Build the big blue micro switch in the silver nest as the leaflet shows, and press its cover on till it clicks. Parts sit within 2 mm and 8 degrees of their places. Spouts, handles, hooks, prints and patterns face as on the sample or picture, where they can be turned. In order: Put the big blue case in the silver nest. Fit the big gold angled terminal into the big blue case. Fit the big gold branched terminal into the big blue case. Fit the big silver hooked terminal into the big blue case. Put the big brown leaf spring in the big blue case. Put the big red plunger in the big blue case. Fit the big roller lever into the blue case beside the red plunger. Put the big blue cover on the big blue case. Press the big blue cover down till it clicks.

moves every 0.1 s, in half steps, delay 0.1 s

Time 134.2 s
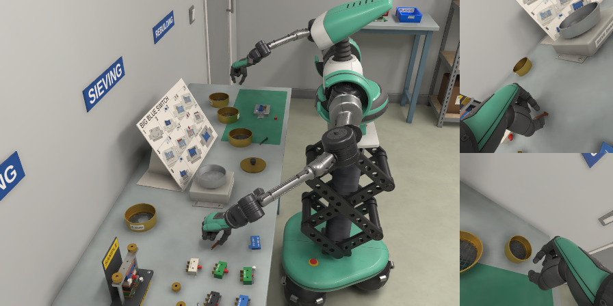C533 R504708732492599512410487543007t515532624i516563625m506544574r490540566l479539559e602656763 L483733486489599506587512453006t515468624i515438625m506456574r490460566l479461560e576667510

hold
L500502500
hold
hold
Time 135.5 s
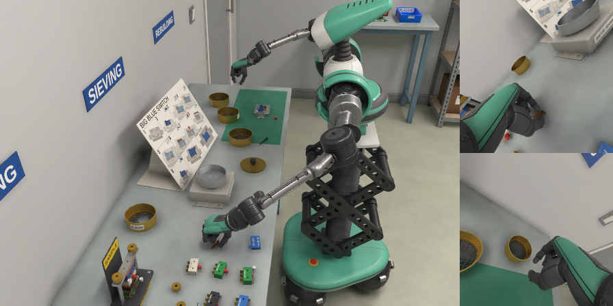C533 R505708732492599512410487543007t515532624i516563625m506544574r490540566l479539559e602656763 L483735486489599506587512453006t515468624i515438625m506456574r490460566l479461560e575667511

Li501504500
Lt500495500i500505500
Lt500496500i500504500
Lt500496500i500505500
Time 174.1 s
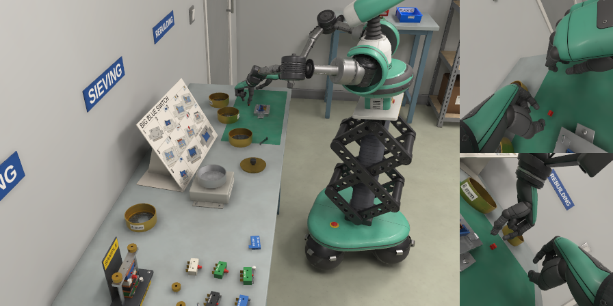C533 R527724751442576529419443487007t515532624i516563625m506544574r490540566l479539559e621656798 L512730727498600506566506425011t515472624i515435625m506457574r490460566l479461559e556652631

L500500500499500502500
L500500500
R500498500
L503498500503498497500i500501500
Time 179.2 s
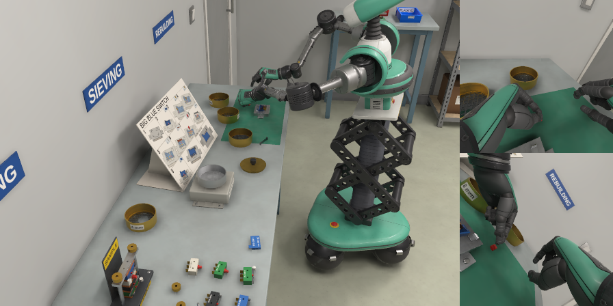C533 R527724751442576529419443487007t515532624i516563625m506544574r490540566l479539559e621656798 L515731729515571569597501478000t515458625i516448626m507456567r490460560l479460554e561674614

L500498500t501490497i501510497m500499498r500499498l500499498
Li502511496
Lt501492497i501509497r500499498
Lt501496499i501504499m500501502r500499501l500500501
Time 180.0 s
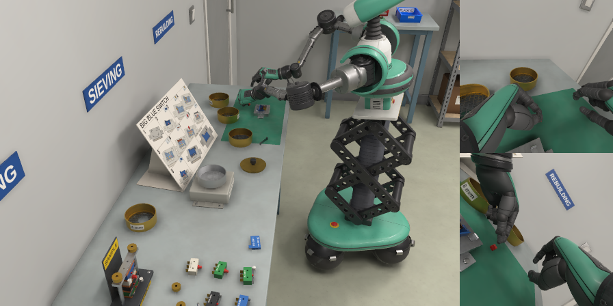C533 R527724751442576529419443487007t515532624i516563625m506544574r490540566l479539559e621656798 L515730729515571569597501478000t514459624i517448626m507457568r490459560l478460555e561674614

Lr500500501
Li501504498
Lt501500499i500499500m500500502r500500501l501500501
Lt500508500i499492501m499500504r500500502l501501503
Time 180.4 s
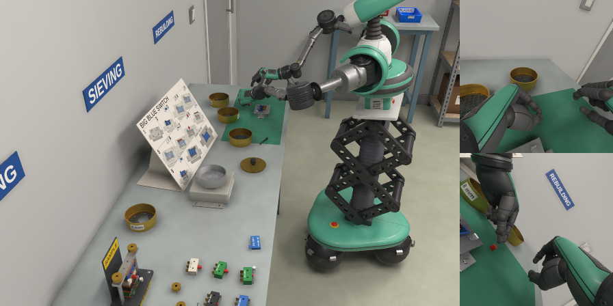C533 R527724751442576529419443487007t515532624i516563625m506544574r490540566l479539559e621656798 L515730729515571569597501478000t515459624i518448626m507457569r490459562l478460555e561674614

Lt500513500i499488500m499500505r500501503l500501504
Li498490500r500501503
Lt500506500m500500502r500500502
hold
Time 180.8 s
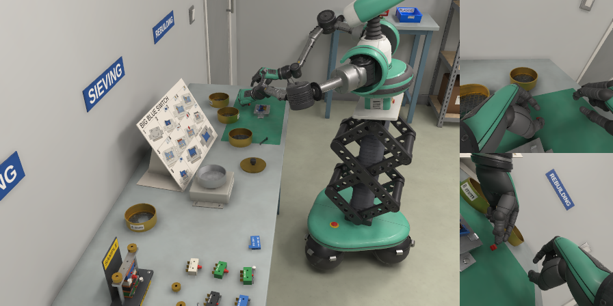C533 R527724751442576529419443487007t515532624i516563625m506544574r490540566l479539559e621656798 L515730729515571569597501478009t515470624i516437626m506457574r490460565l478461559e561674614

Lr500500501
Lt500499500
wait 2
L506510502503494508500t500501501i499498500
L509516502505490515500
L508520499505492512500t500501500i500499500e510534495
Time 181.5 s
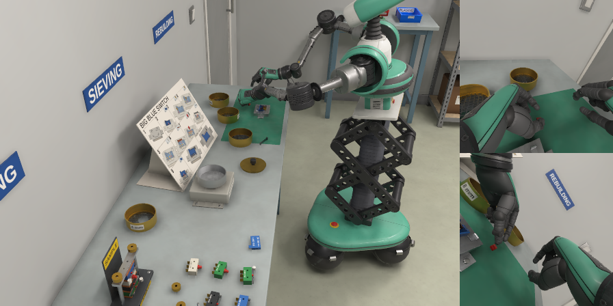C533 R527724751442576529419443487007t515532624i516563625m506544574r490540566l479539559e621656798 L515731729512571569598504479009t515470624i515436626m506457574r490460566l478461560e562675614

L503514500e503514500
L502514501
L500514500
L500510500
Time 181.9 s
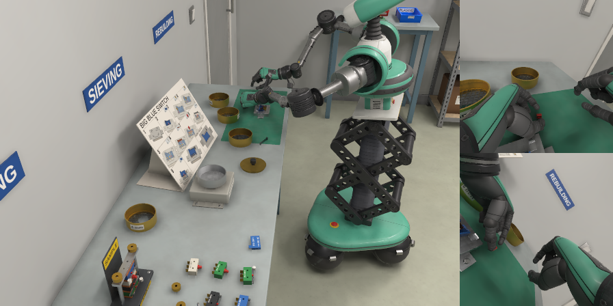C533 R527724751442576529419443487007t515532624i516563625m506544574r490540566l479539559e621656798 L516734729506570571598509483011t515471624i515435626m506457574r490460566l478461560e563680613

L500508500
hold
hold
Lt499500501
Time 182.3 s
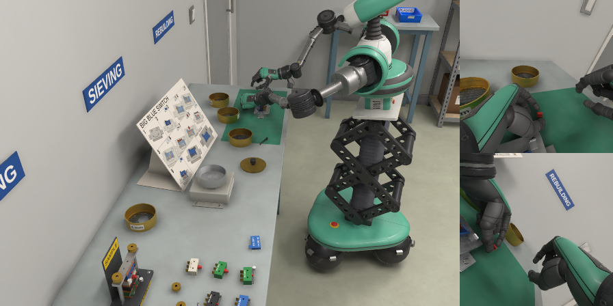C533 R527724751442576529419443487007t515532624i516563625m506544574r490540566l479539559e621656798 L516736729506570571598509483010t516471624i515435626m506457574r490460566l478461560e563681613

hold
Lt499498500i500501500
Lt499497499i500504499m500500499r500500499
Lt499498500i500501500m500500499r499500500
L500502500t498499500m500499500
L498502499m500500501
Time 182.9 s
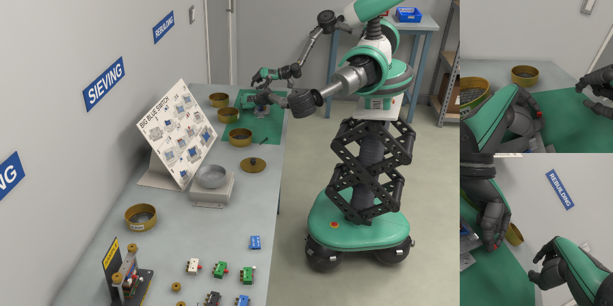C533 R527724751442576529419443487007t515532624i516563625m506544574r490540566l479539559e621656798 L516736729506570571598509482007t517469624i516437626m506457574r490460566l478461560e563681613

L498504499
Lt497500500r501500500l501500500
hold
Lt496500500
Lt497497500i500503500
Lt498495500i500505500
Lt498494500i500505500
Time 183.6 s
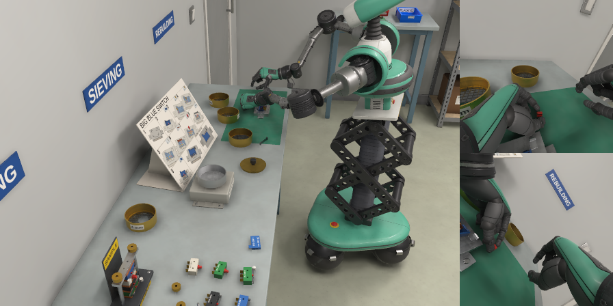C533 R527724751442576529419443487007t515532624i516563625m506544574r490540566l479539559e621656798 L516736729506570571598509482006t517468625i516438626m506457575r490460566l479461560e563682613

Lt498494500i501505500
Lt498494499i501505500
Lt497498499i500503500
Lt498494498i501506498m500500498r500500499l500500499
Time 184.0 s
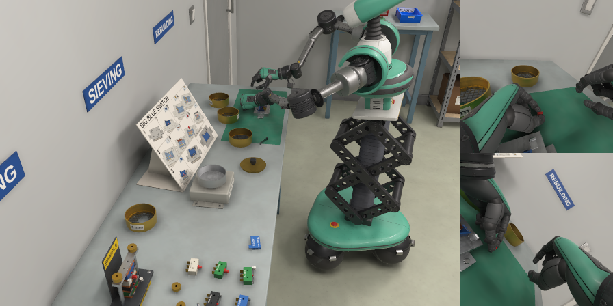C533 R527724751442576529419443487007t515532624i516563625m506544574r490540566l479539559e621656798 L516736729506570571598509482000t518464625i516442627m506457575r490460566l479461560e563682613

Lt498492497i501508497m500500497r500500497l500500497
Lm500500497
Lt499490497i501508497m500500497r500500497l501500497
Lm500500497r500500497l501499498
Lt499492498m500500497l501499498
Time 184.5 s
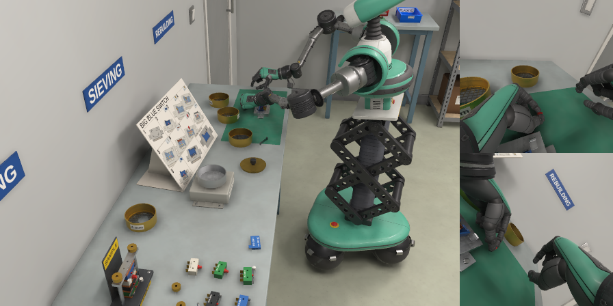C533 R527724751442576529419443487007t515532624i516563625m506544574r490540566l479539559e621656798 L516736729506570571598510482000t517462624i516444626m506456571r491460563l479461557e563682613

Li501508498m500500497r499500497l500500498
hold
L500500500m500500497r500499498l500499498
L500498500
L500494500
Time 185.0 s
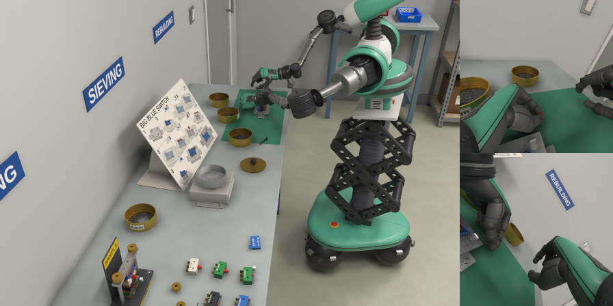C533 R527724751442576529419443487007t515532624i516563625m506544574r490540566l479539559e621656798 L516736729506570571598510483000t517462625i516444626m506456567r490460559l479460554e563681613

L500490500t499493498i501506498m500499499r499499499l500499499
L500484500t500495499i501504499l500500501
L501484498t499497499i500503499m500500501r500499501
L500480500t499497499m500501502
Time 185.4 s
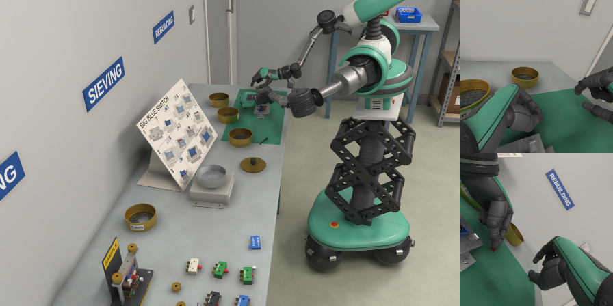C533 R527724751442576529419443487007t515532624i516563625m506544574r490540566l479539559e621656798 L516734729506570571598509483000t516459624i517447625m506455565r490459558l479459552e563680613

L500480500r500500502l500501501
L500486500
Lt500496499i501504499
Lt500495498i501505498r500500499
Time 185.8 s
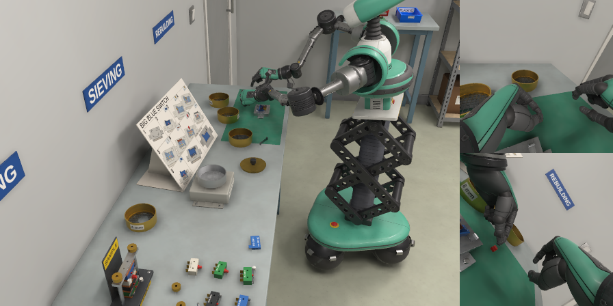C533 R527724751442576529419443487007t515532624i516563625m506544574r490540566l479539559e621656798 L516730729506570571598509483000t516459624i516447625m506456567r490458560l478460554e563679612

Lt500494498i501506498m500499499l501499499
Lr500500498
Lt499498499i500502499m500500501r500500501l501500501
Lt499505500i499495500m500501505r500501504
Lt499510500i499490500m500499505l500501506
Lm500499504l500501505
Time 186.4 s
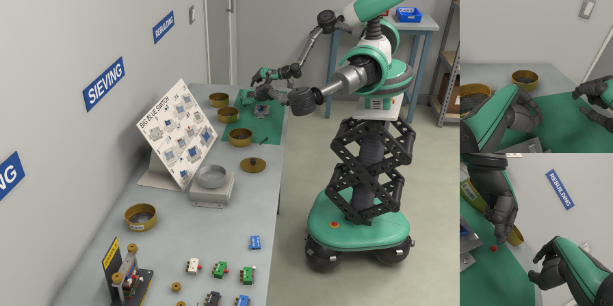C533 R527724751442576529419443487007t515532624i516563625m506544574r490540566l479539559e621656798 L516730729506570571598509483000t515461624i516445625m506456570r490459562l479460555e563679612

Lt500506501m500500502r500500502
Lr500500502
Lm500501501r500500502
L500500500497500500500m500500501r500500502
L500502503492500501500m500500501
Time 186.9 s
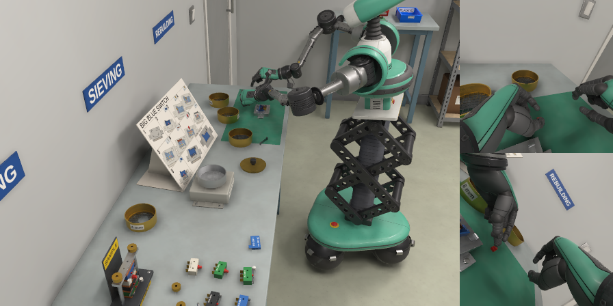C533 R527724751442576529419443487007t515532624i516563625m506544574r490540566l479539559e621656798 L516730729506570571598509483007t515469625i516438625m506456573r490460565l479461559e563679612

L499506504486502501500
L499510504483502501500
L499506504484502500500
L502504501490502499500
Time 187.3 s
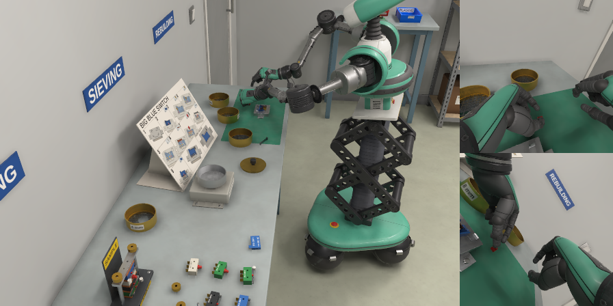C533 R527724751442576529419443487007t515532624i516563625m506544574r490540566l479539559e621656798 L516732729506576565598508481007t515469625i516438625m506456574r490460566l479461559e561676615

hold
hold
hold
L500508503
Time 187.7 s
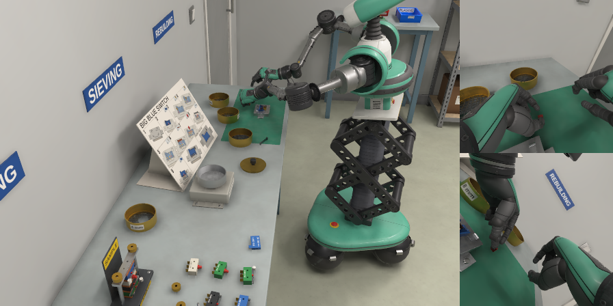C533 R527724751442576529419443487007t515532624i516563625m506544574r490540566l479539559e621656798 L516732729507579562598507480007t515469625i516438625m506456574r490460566l479461559e561675616

L502514504
L503516503
L503514500
L501512498
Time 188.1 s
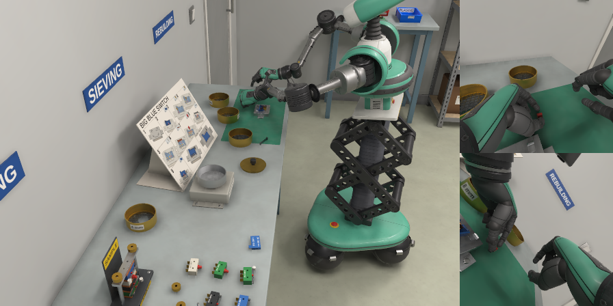C533 R527724751442576529419443487007t515532624i516563625m506544574r490540566l479539559e621656798 L516735730507579562598507480007t515469625i516438625m506456574r490460566l479461559e560677617

L500508500
Lt499501500
hold
hold
L499506502498500490500t498502500e494486510
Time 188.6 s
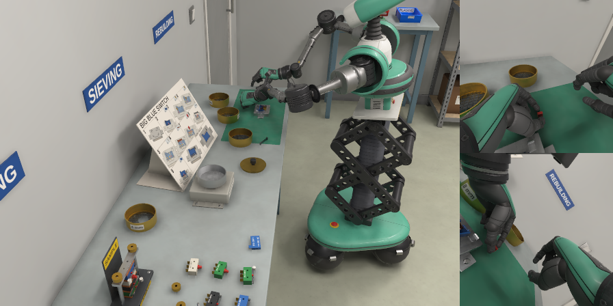C533 R527724751442576529419443487007t515532624i516563625m506544574r490540566l479539559e621656798 L516736730507578562598507480007t516468624i516438625m506456574r490460566l479461559e561677617

L497506500496500483500t497502500
L497504503496500486500
hold
Lt497502500
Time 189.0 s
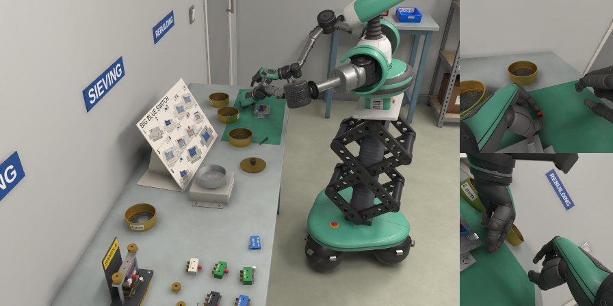C533 R527724751442576529419443487007t515532624i516563625m506544574r490540566l479539559e621656798 L516736730514579560598499479007t515469624i516438625m506456574r490460566l479461559e559674619

hold
Lt499499500i500501500
Lt499497500i500503500
hold
Lt500496500i500504500
Lt499496500i500504500
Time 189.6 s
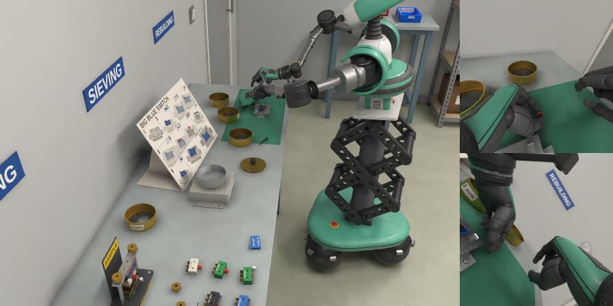C533 R527724751442576529419443487007t515532624i516563625m506544574r490540566l479539559e621656798 L516736730514579560598498479005t515468624i516440625m506456574r490460566l479461559e559674619

Lt499496500i500504500
Lt499495500i500504500
Lt499497499i500502499
Lt500496498i501504498m500501498r500500498l500500498
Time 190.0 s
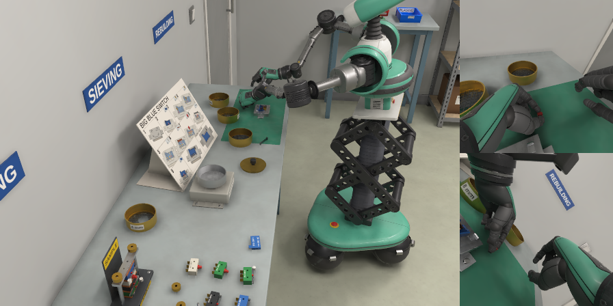C533 R527724751442576529419443487007t515532624i516563625m506544574r490540566l479539559e621656798 L516736730514579560598499479001t516465625i516442626m506456574r490460566l479461559e559674619

Lt500494498i501505498m500500497r500500497
Li501505499m500500497l500500497
Lt499494499m500500497r500500497
hold
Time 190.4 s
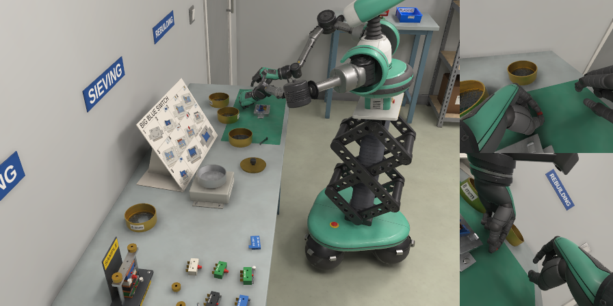C533 R527724751442576529419443487007t515532624i516563625m506544574r490540566l479539559e621656798 L516736730514579560598498479000t516464624i516443625m506456571r490460563l478461557e559674619

Lt499494498i501506498m500500498r500499498l500499498
L500502497t499493498m500500498r500499498
Lm500500498
L498500499m500500498r500499498l501500499
L500498500
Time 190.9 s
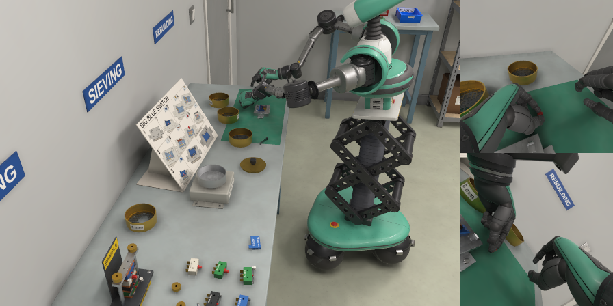C533 R527724751442576529419443487007t515532624i516563625m506544574r490540566l479539559e621656798 L516736730514579560598498479000t516464624i517444625m507456568r490459560l478460555e559674619

L500496500
L500494500
L500490500
L500484500t501496499i500503499
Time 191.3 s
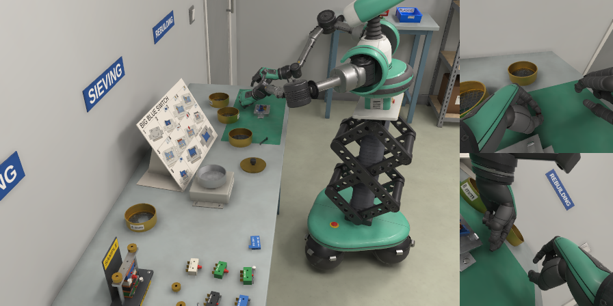C533 R527724751442576529419443487007t515532624i516563625m506544574r490540566l479539559e621656798 L516735730514579560598498480000t515462624i517445625m507456567r490458559l479460554e559673619

L500478500m500500501r499500501
L500474500
L501482498l500500501
hold
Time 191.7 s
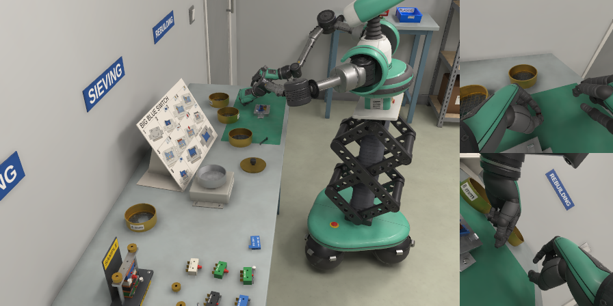C533 R527724751442576529419443487007t515532624i516563625m506544574r490540566l479539559e621656798 L516731730514579560598498480000t515462624i516445625m507456567r490458560l479460554e559671618

L500500500
hold
hold
hold
L500500500499506502500
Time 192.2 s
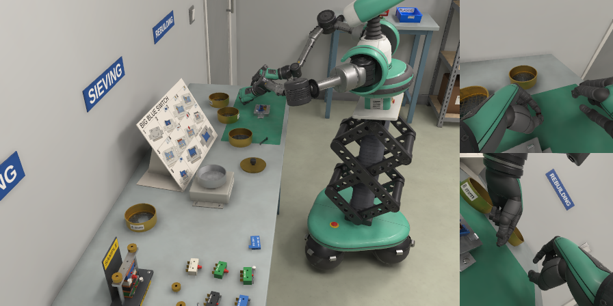C533 R527724751442576529419443487007t515532624i516563625m506544574r490540566l479539559e621656798 L516730730514579560598498479000t515462624i516445625m507456568r490458560l478460555e559671618

L497498500499514502500
L495498503496520502500
L493498505493526502500
L492498503490532505500
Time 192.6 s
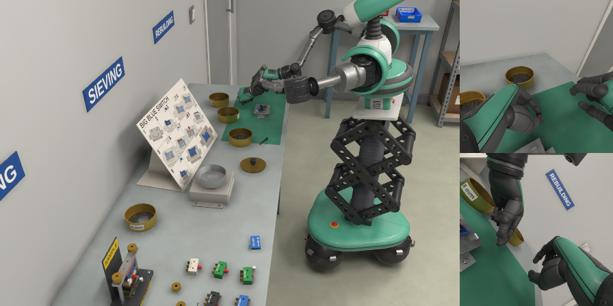C533 R527724751442576529419443487007t515532624i516563625m506544574r490540566l479539559e621656798 L516731730520580556595499469000t515462624i516445625m507456568r490458560l478460555e559669618

L490496502488534508500
L492494503488536511500t502496499r500501500
L493496505487536512500
L495496506485534514500
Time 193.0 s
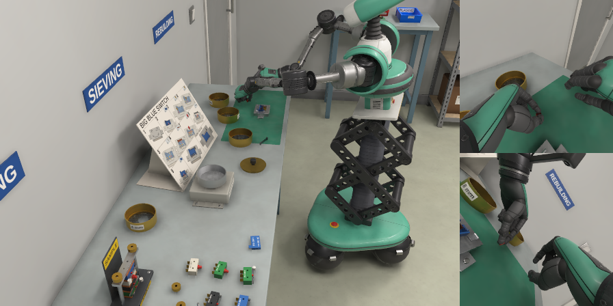C533 R527724751442576529419443487007t515532624i516563625m506544574r490540566l479539559e621656798 L514730730528586544584500446000t516462624i516445625m507456568r490459560l478460555e557664623

L496498505485532514500
L496498505484532515500
L498500506484532518500
L498498506486532520500
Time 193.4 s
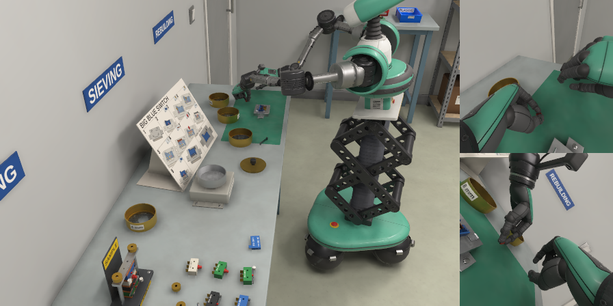C533 R527724751442576529419443487007t515532624i516563625m506544574r490540566l479539559e621656798 L513730731527592527569501428000t516462624i516445625m507456568r490459560l478460555e556665627

L499498504487530521500e496494517
L499498504488530524500
L499498504488530524500
L502498504489528525500
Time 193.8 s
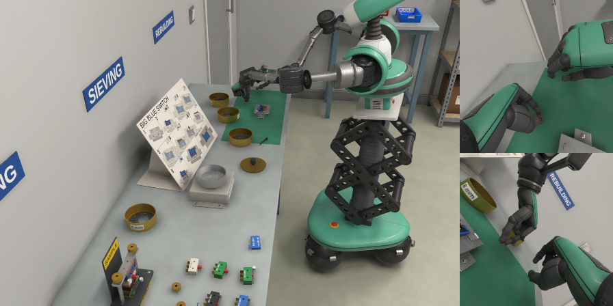C533 R527724751442576529419443487007t515532624i516563625m506544574r490540566l479539559e621656798 L513730731516598513551503414000t516462624i516445625m507456568r490459560l478460555e555665631

L502500504491526526500
L502500501492526528500
L502502501491526529500
L502502501492524530500
